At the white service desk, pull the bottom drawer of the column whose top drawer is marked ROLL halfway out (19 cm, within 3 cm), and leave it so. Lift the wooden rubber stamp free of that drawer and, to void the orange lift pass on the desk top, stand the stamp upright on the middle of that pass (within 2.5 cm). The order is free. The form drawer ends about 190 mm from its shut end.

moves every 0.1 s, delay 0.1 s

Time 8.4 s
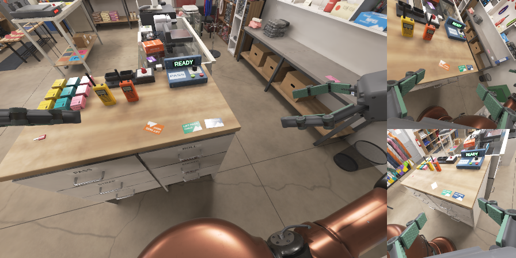C554 R561565314435563543560509579138e645598267 L422561300547566558588461472138e354585220

hold
R498506499500499499500
R495515498499498498500
R491531498498497497500
R488546498497495495495
R487559497496493494500
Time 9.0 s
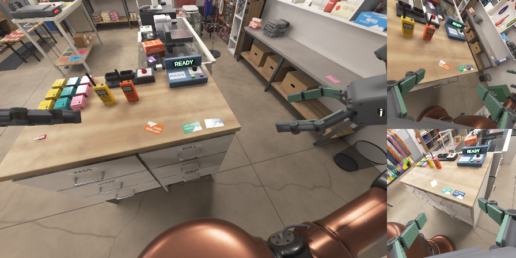C554 R559573313435565540558508581138e646603268 L422561300547566558588461472138e354585220

R487567496495492492487 L500499499
R488570496494491492500
R490572496494490492489
R491572497495489492500
R493573497495488492485
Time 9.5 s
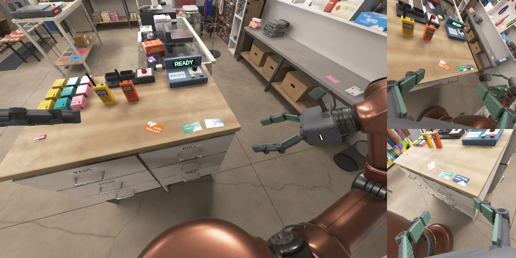C554 R554599312438574528549508587118e646615271 L422561300547566558588461472138e354585220

R493572497496488493500
R493572497497487494485
R493572498499487494500
R493572498500487495484
R492572498502487495500
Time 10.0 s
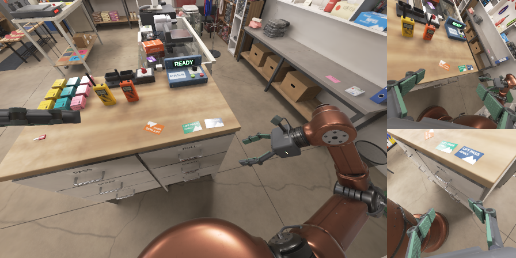C554 R551629311442580514534508594096e645633270 L422561300547566558588461472138e354585220

R491572497503487496483
R490572497505487497500
R489571497507487497484
R486571497509487498500
R484570497510487498484
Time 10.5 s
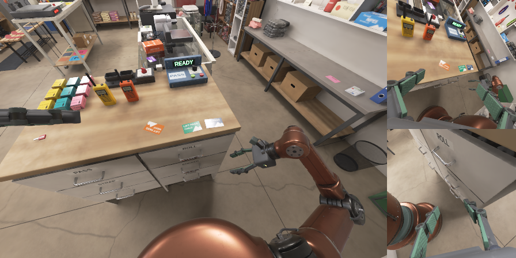C554 R546663310444582508513499599066e642655262 L422561300547566558588461472138e354585220

R481570497511488499500
R479569497513488499487
R477568497514488499500
R475567497515489499486
R473566498515489499500
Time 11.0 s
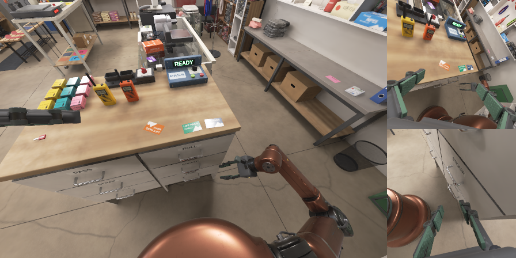C554 R537692309443581513495481598045e637671250 L422561300547566558588461472138e354585220

R471565498516490500487
R469565499516490500500
R467564500515491500492e477532476
R465563502513493499500e473532482
R464562504511494499500e470532487 L500500500
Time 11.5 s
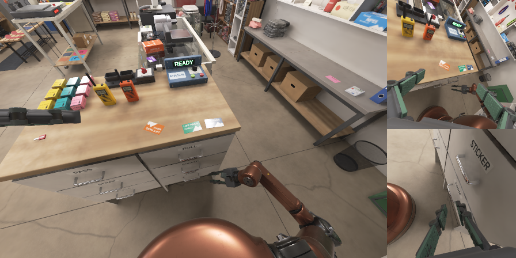C554 R526716309441578521483463591028e631681242 L422561300547566558588462472138e354585220

R464559506508496499500
R465554507
R470544508
R477532507
R486519506
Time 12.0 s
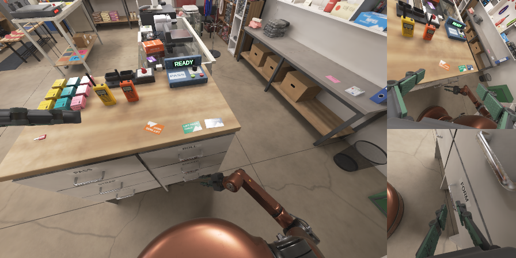C554 R511739312441577525478455587028e619693239 L422561300547566558588461472138e354585220

R494509503
R498503501
hold
hold
R493508503
R486517507
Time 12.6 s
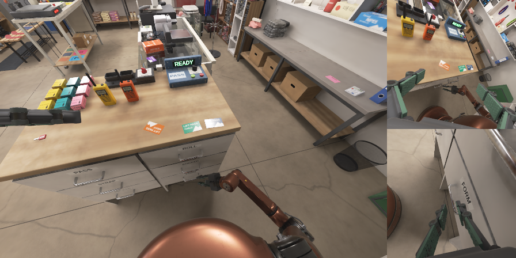C554 R509743313441577525478455587028e615696241 L422561300547566558588461472138e354585220

R478527510500501501500
R475532511e472516507
R476530510e473515506
R479525509e477512506
R484521507e482509506
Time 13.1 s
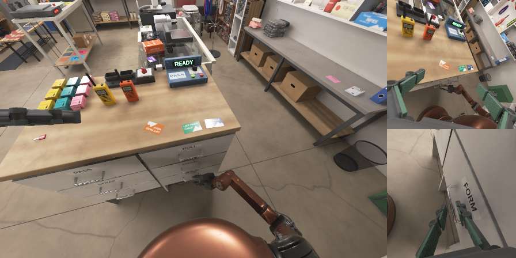C554 R500754317441576525479455587028e607700243 L422561300547566558588461472138e354585220

R487517506e485506505
R491512503
hold
hold
R500500500500500500472
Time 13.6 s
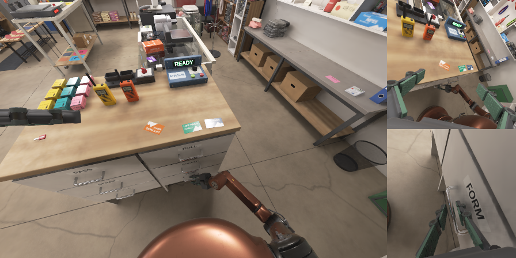C554 R496759319441576525479455587028e601703245 L422561300547566558588461472138e354585220

hold
hold
hold
hold
hold
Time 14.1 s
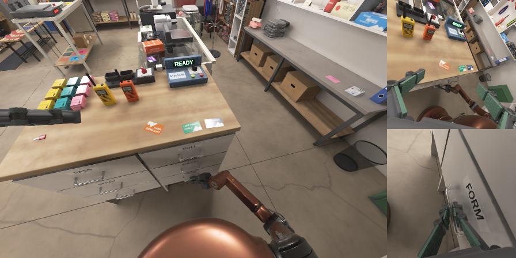C554 R495759319441576526479455587012e601703245 L422561300547566558588461472138e354585220

hold
hold
R501500498
R502500492
R504500484
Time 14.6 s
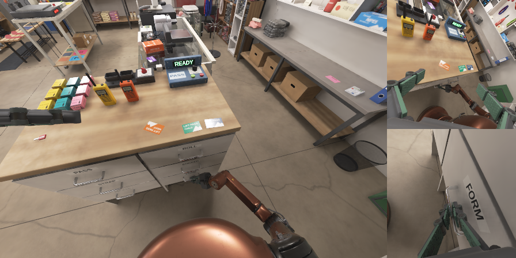C554 R495759319441576525479455587011e601703245 L422561300547566558588461472138e354585220

R507500472
R511500458
R513500447
R515500440e520494448
R516500436e520491444
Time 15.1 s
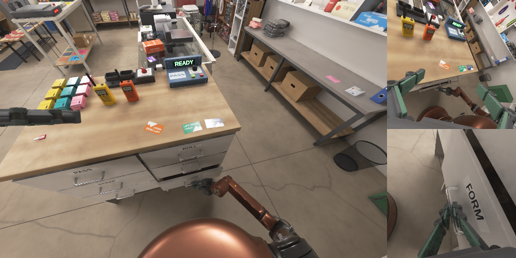C554 R498759307441576526479454586011e605702238 L422561300547566558588461472138e354585220

R516500434
R516500434
R516500435
R515500440
R513500447
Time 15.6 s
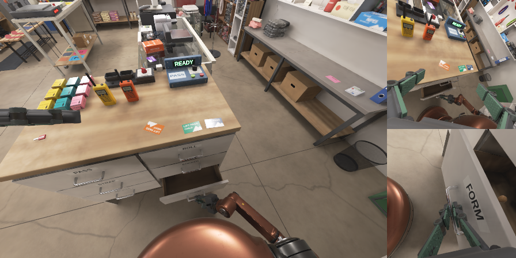C554 R505759281441576527479453586011e614696213 L422561300547566558588461472138e354585220

R510500458
R508500468
R505500478
hold
hold
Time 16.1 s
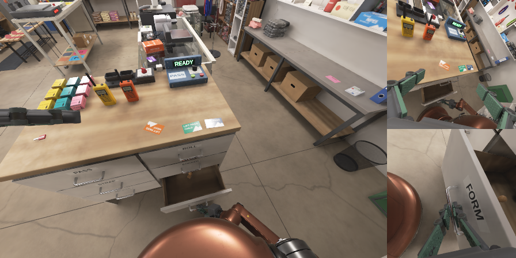C554 R507759271441576527479453586011e617692204 L422561300547566558588461472138e354585220

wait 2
R503500489
R504500485
R504500482
R504500482
hold
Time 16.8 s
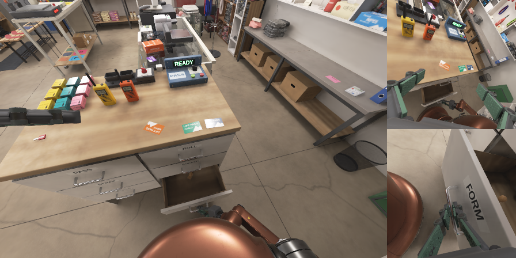C554 R508759269441576527479454586011e618691202 L422561300547566558588461472138e354585220

R503500488
R502500491
hold
hold
R500500500500500500500
hold
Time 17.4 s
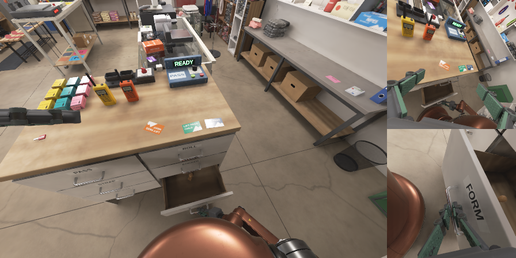C554 R508759267441576527479454586011e618690201 L422561300547566558588461472138e354585220

hold
hold
R500500500500500500517
hold
hold
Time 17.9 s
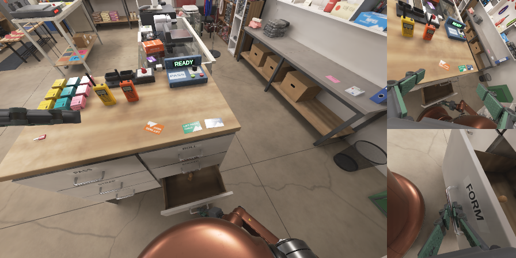C554 R508759267441576526478454586012e618690202 L422561300547566558588461472138e354585220

hold
hold
hold
R501499499
R505494495498501501500
R511486491
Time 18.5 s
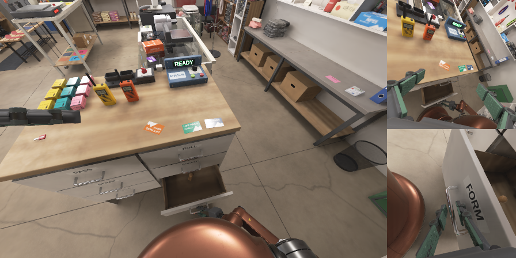C554 R508759267441576526478454586028e618690202 L422561300547566558588461472138e354585220

R520475490
R526464492
R530455498500502500500
R530450506501504501500
R526449517501507501500
